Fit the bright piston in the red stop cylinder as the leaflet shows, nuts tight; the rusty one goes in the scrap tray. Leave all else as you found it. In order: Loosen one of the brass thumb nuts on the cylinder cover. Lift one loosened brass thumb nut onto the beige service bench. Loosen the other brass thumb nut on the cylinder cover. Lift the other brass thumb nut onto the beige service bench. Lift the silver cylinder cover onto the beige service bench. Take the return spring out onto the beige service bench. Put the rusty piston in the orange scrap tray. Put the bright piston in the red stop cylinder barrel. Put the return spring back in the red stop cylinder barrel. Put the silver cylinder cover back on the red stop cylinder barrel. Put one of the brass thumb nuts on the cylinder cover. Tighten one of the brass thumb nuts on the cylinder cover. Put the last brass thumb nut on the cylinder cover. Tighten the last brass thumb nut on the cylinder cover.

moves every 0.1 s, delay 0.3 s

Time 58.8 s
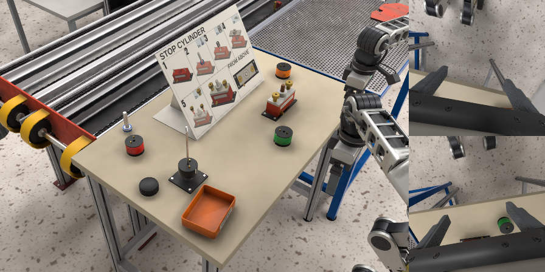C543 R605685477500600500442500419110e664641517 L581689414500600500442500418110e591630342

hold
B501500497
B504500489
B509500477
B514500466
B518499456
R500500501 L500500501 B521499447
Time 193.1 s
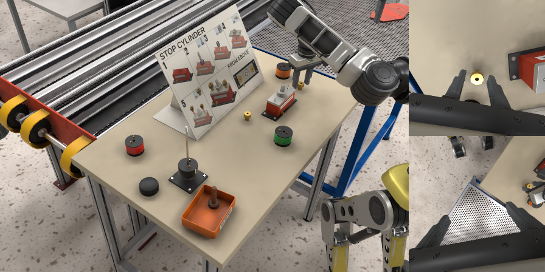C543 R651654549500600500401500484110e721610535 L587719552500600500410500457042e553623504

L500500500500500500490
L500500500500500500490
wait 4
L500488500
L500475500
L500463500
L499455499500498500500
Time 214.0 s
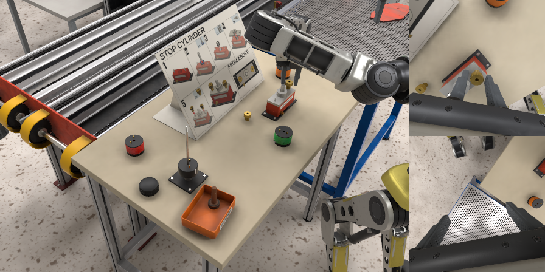C543 R651654549500600500401500484110e721610535 L571705533500600500599500515033e536622477

L500500500500445500500
L500500500500445500500
L500500500500445500500
L500500500500445500500
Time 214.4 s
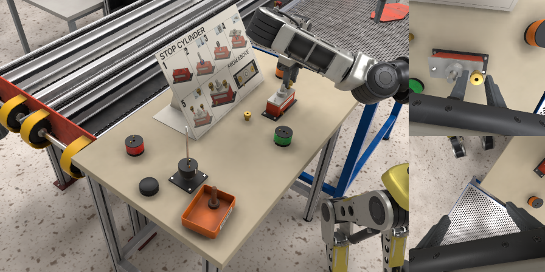C543 R651654549500600500401500484110e721610535 L571705533500600500546500589033e537620477

L500500500499445500500e502497502
L500500500500445500500
L500500500500445500500
L500500500500446500500
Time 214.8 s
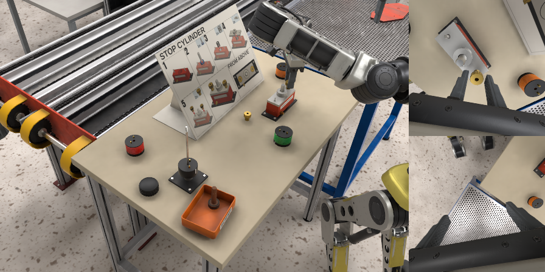C543 R651654549500600500401500484110e721610535 L571705533500600500465500594033e538618478

L500500500500445500500
L500500500500445500500
L500500500500445500500
L500500500500445500500
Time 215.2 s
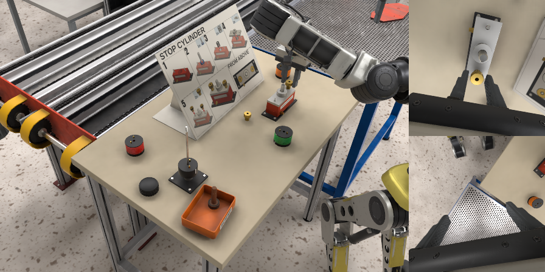C543 R651654549500600500401500484110e721610535 L571705533500600500411500546033e540615479

L500500500500445500500
L500500500500445500500
L500500500500446500500
L500499500500445500500
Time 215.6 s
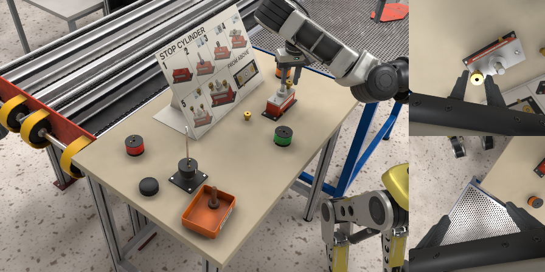C543 R651654549500600500401500484110e721610535 L572705533500600500406500465033e542611480

L500500500500445500500e501498500
L500500500500445500500
L500500500500445500500e498503499
L500500500500445500500
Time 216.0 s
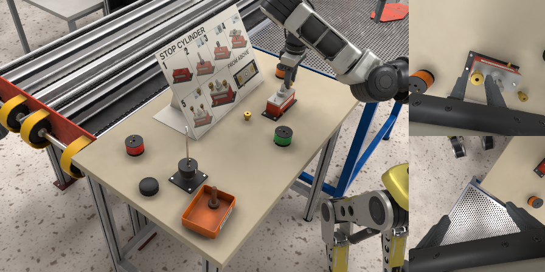C543 R651654549500600500401500484110e721610535 L572705533500600500464500407033e544608481

L500500500500449500500
L500500500500469501500
L500500500500489500500
hold
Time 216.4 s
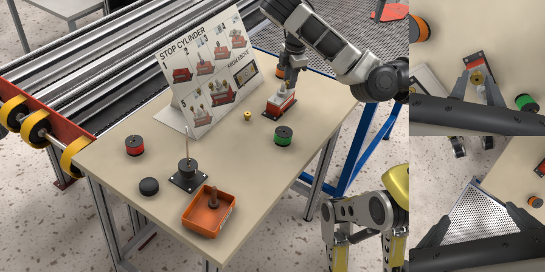C543 R651654549500600500401500484110e721610535 L571705533501600500543500410033e546607481

L500500500500500500468
L500500500
hold
hold
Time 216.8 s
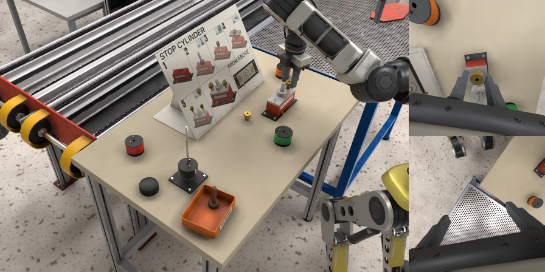C543 R651654549500600500401500484110e721610535 L571705533500600500552500414024e546606482

L500500500500504500500
L500500500500524500500
L500500500500545500500
L500500500500553500500
L500500501500554500500
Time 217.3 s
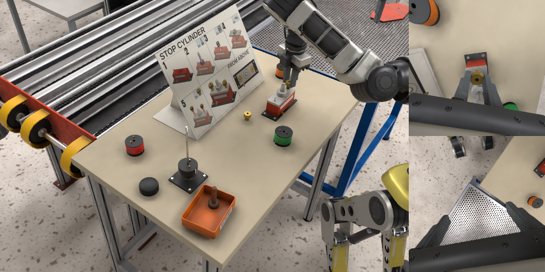C543 R651654549500600500401500484110e721610535 L571705533500600500545500411024e545608481

L500500501500555500500
L500500501500555499500
L500500501500555499500
L500500501500555500500
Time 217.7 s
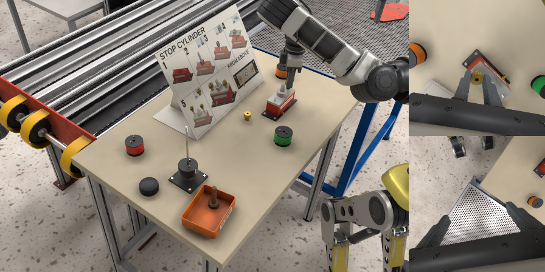C543 R651654549500600500401500484110e721610535 L571705533500600500468500405024e542612480

L500500501500555500500
L500500501500555500500
L500500501500555500500
L500500501500555500500
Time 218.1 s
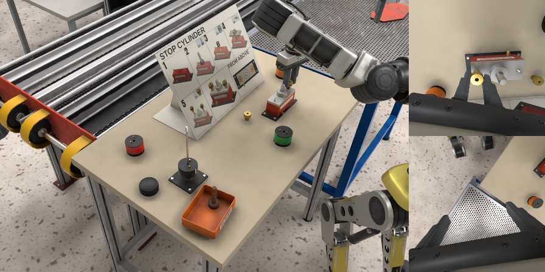C543 R651654549500600500401500484110e721610535 L571705533500600500408500461024e539616479

L500500501500555500500
L501500501500555499500
L501500501500555499500
L501500501500555499500
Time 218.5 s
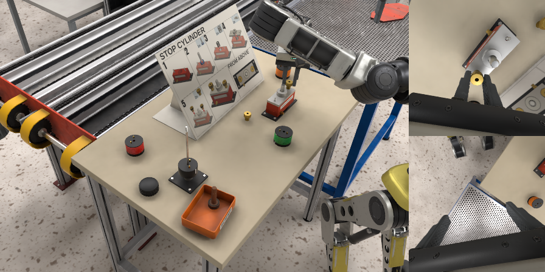C543 R651654549500600500401500484110e721610535 L571705533500600500414500552024e538618478

L501500501500555499500
L501500501500555499500e496508498
L501500501500555500500
L501500501500555500500
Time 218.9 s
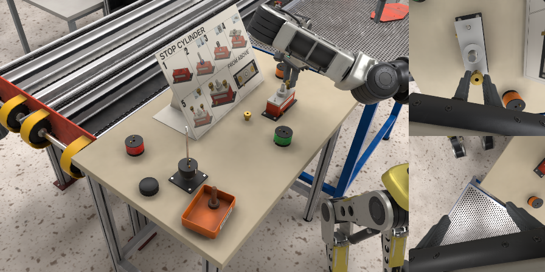C543 R651654549500600500401500484110e721610535 L571705533500600500471500596024e537621477

L501500501500555500500e502497502
L501500500500555500500
L501500500499555500500
L501500500499555500500
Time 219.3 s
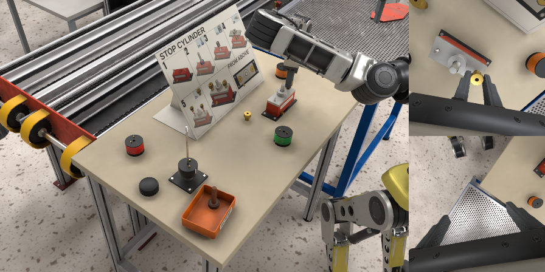C543 R651654549500600500401500484110e721610535 L571705533500600500552500586024e536622477

L501500501500555500500
L501500501500551500500
L501500500500531500500
L501500500500511500500
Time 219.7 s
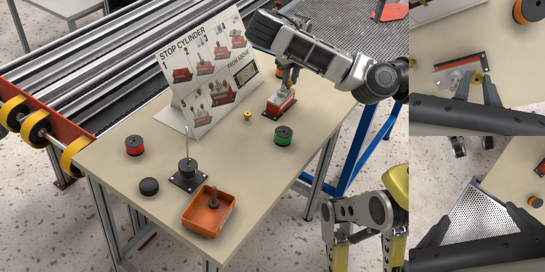C543 R651654549500600500401500484110e721610535 L571705533500600500598500519024e536623477

hold
hold
L501500501500499500510
L501500500500499500508
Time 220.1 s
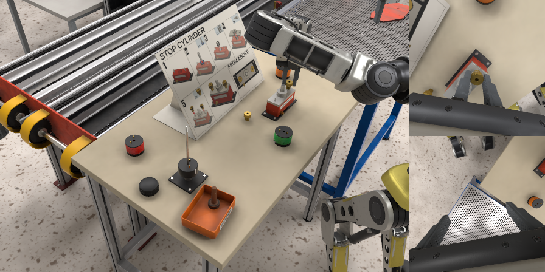C543 R651654549500600500401500484110e721610535 L571705533500600500598500480024e536623477

L500500500
hold
L500500500500496500500
L500500500500477500500
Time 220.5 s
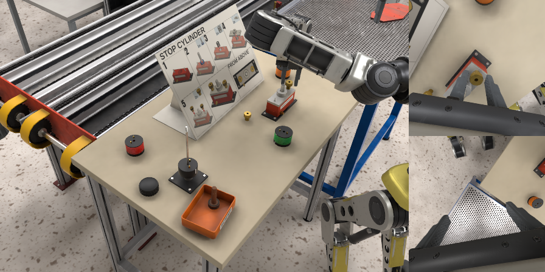C543 R651654549500600500401500484110e721610535 L572705533500600500598500481032e536623477

L500500500500456500500
L500500500500447500500
L500500500500445500500
L500500500500445500500e501497500
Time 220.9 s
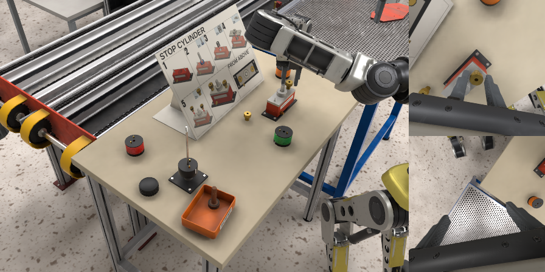C543 R651654549500600500401500484110e721610535 L571705533500600500600500505032e536622477

L500500500500445500500
L500500500500445500500
L500499500500445500500
L500499500500445500500
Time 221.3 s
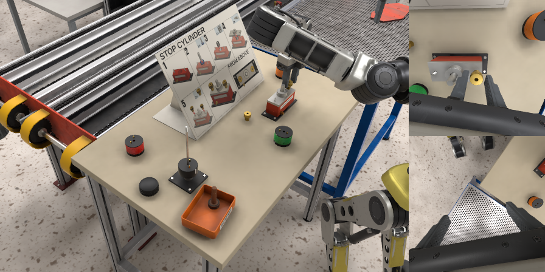C543 R651654549500600500401500484110e721610535 L571705533500600500564500577032e537620478

L500500500500445500500
L500500500500445500500e502497501
L500500500500445500500
L500500500500445500500
